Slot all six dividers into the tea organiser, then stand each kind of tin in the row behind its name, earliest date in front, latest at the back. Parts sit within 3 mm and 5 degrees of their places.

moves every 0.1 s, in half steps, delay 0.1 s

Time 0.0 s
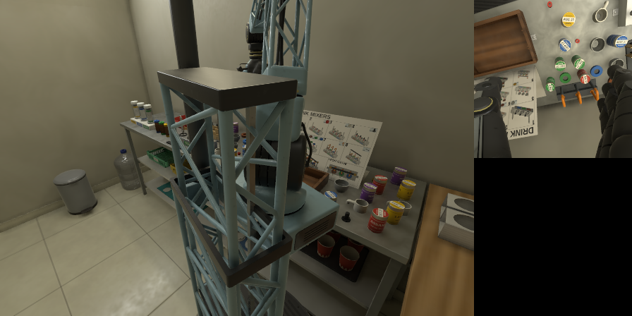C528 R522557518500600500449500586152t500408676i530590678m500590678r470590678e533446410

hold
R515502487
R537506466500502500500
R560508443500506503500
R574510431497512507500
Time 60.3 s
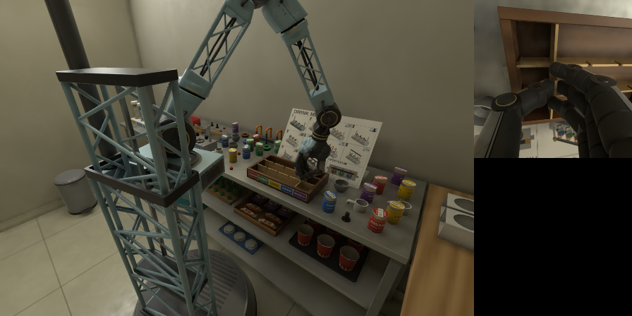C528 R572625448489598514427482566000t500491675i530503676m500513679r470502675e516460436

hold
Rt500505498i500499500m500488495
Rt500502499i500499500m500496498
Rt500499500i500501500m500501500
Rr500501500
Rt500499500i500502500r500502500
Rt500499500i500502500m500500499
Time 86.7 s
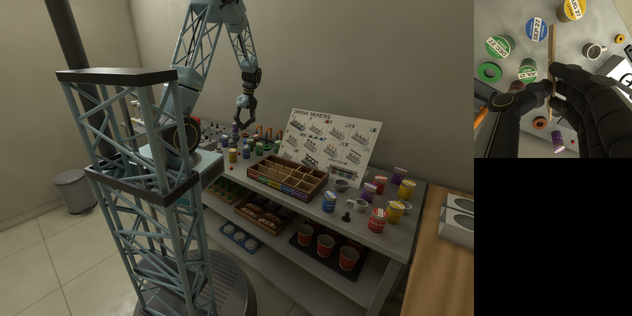C528 R509601539481598500402481509000t500489675i530503676m500511679r470504676e486452463

R559500407497528501500
R559500407497528501500
R557500406497526501500
R553498404498526499500
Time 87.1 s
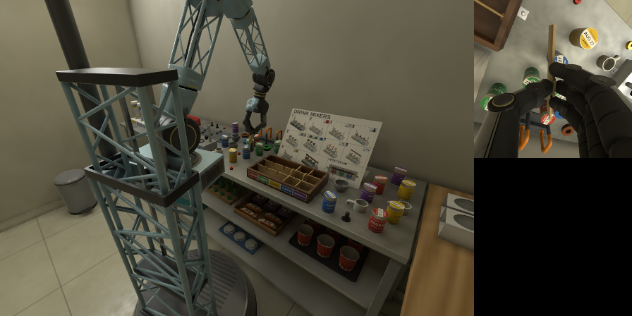C528 R522601519481598503406481529000t500489675i530503676m500511679r470504676e486449453

R553498406498528499500
R553500404500528500500
R553502404499528502500
R553500404497528501500
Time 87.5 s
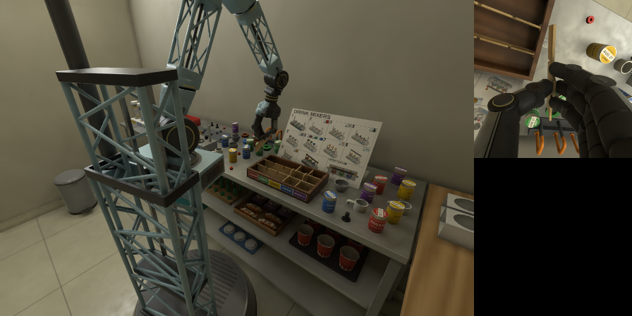C528 R533600498482598507415481548000t500489675i530503676m500511679r470504676e486446444

R551500405497526501500
R551506405498526499500
R553514406498524499500
R545528420498516499500t500506498m500487494
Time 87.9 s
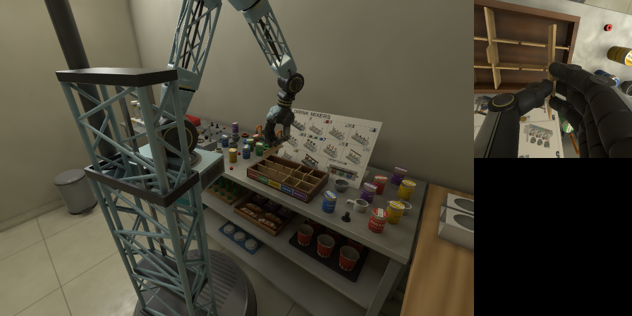C528 R545602478483598510426481564000t500489675i530503676m500511679r470504676e489446437

R535542435498508499500e540514500
R522550462e542518510
R507546486
R501528498
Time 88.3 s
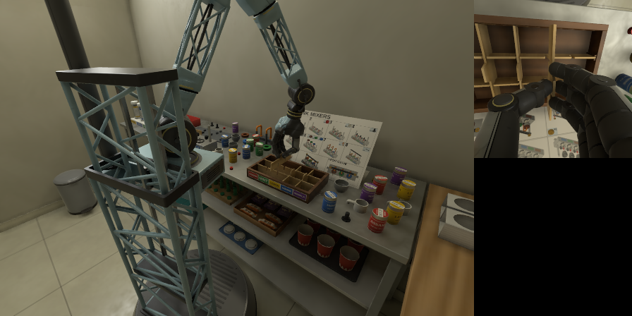C528 R550611468483598510428481567000t500488675i530502676m500510678r470504676e497450438

hold
hold
hold
R499504502498502499500
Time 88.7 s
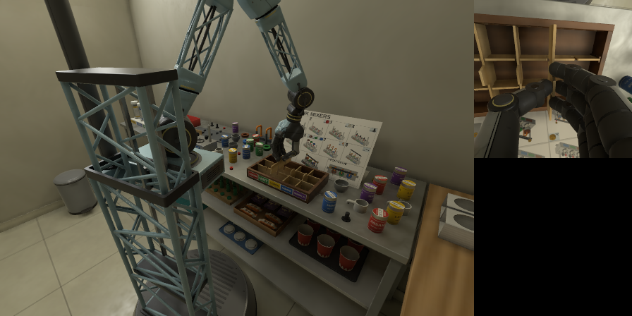C528 R550613469484598510428481567000t500488675i530502676m500510678r470504676e498450438

R497506501496502498500
R497508501
R498506499
R500506500
